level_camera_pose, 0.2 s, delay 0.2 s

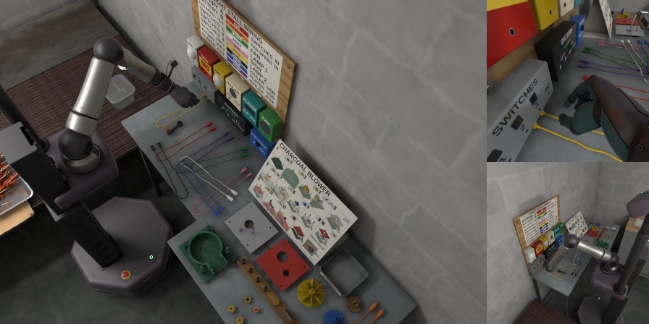R -201 1571 1248, 47 79 39, 64 0 -77, 5, tips 15 32 124, 15 61 125, 6 44 74, -10 40 65, -21 39 59. Base. Camera 1634, 1 87 50, 100 -1 0
R450893562547579539564500423005t500500500i500500500m500500500r500500500l500500500 B500500500

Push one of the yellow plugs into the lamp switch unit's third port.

R453898565547579539564500423009t500497501i499503501
